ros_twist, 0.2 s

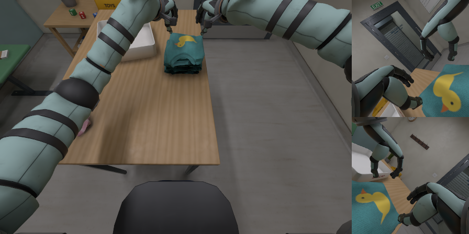R 737 -94 955, 32 19 -93, 88 29 37, 36, tips 13 15 105, 18 64 105, 4 63 105. L 746 13 955, 32 -20 -93, -88 30 -37, 36, tips 12 -15 104, 18 -64 105, 4 -63 105. Base. Head 0 48. Camera 200 0 1240, 46 0 -89, 0 -100 0

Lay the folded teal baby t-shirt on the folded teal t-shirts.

right_twist: {linear: {x: 0.012, y: -0.005, z: -0.047}, angular: {x: 0.00, y: 0.29, z: 0.00}}
right_gripper: {position: 0.036}
right_thumb: {thumb_x: 0.000, thumb_y: 0.000, thumb_z: 0.000}
right_index: {index_x: 0.000, index_y: 0.000, index_z: 0.000}
right_middle: {middle_x: 0.000, middle_y: 0.000, middle_z: 0.000}
left_twist: {linear: {x: 0.045, y: -0.013, z: -0.054}, angular: {x: -0.04, y: 0.27, z: -0.05}}
left_gripper: {position: 0.035}
left_thumb: {thumb_x: 0.000, thumb_y: 0.000, thumb_z: 0.000}
left_index: {index_x: 0.000, index_y: 0.000, index_z: 0.000}
left_middle: {middle_x: 0.000, middle_y: 0.000, middle_z: 0.000}
cmd_vel: {linear: {x: 0.000, y: 0.000}, angular: {z: 0.00}}
head: {pan: 0.00, tilt: 0.00}
